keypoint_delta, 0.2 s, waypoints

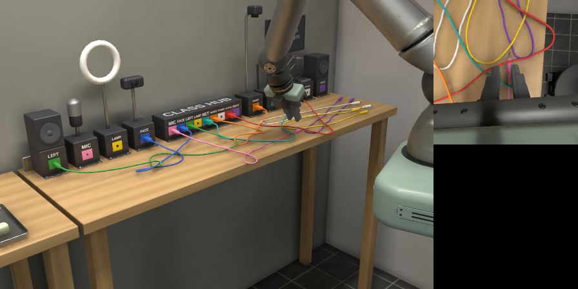R 219 440 1402, 34 85 40, 76 0 -65, 16. Camera 497, -1 35 94, 100 3 0

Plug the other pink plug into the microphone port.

R503506503509500497506500494
